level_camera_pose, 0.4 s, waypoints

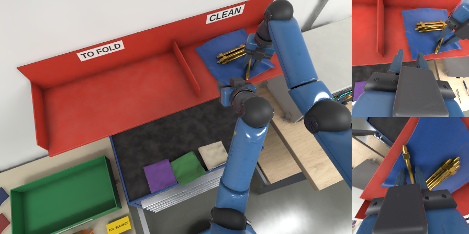R 268 638 534, -7 100 2, -95 -7 29, 26. L 156 584 406, -11 61 78, 99 0 13, 38. Base. Camera 991, -2 90 44, 100 2 0
R567659383493600502405493529026 L539646352489561578599500513038 B500500500

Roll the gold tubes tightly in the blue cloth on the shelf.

R567661384
